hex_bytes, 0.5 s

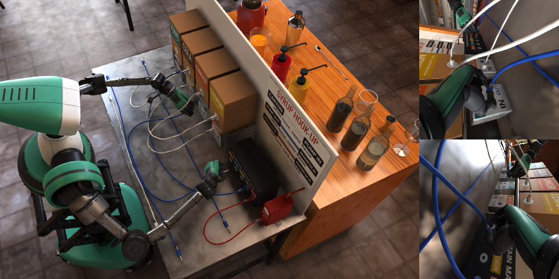R 49 1328 712, 62 73 30, -41 -3 91, 3, tips 17 33 107, 19 58 107, 6 45 62, -10 43 56, -22 42 51. L -94 1310 1052, 59 77 24, -44 5 90, 2, tips 20 -35 106, 19 -59 108, 6 -45 63, -10 -43 55, -22 -42 50. Base. Camera 2192, 0 83 56, 100 0 0

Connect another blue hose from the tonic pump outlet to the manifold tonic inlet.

7CE7FC9357F58387FFFFF8008008008008008008008008008008008008008008008846FC94B82E7F8850FFF7DF8668447E57B28388008007F2800800800800800800800800800
